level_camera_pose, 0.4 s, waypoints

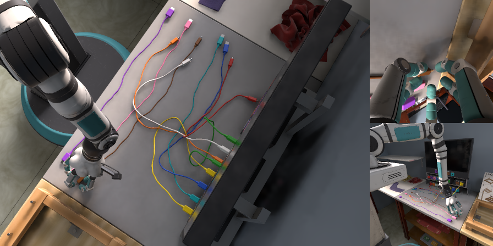R -330 1246 99, -44 79 -43, -87 -50 -4, 34, tips 0 -24 147, 24 -7 147, 15 20 146, -15 21 147, -24 -8 146. Base. Camera 1274, 1 98 22, 100 -1 0
R418811275456579457413450496034t500500500i500500500m500500500r500500500l500500500 B500500500

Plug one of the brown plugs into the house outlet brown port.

R418813275456579457413450496022t500503499i491503500m496494500r505493500l501500500
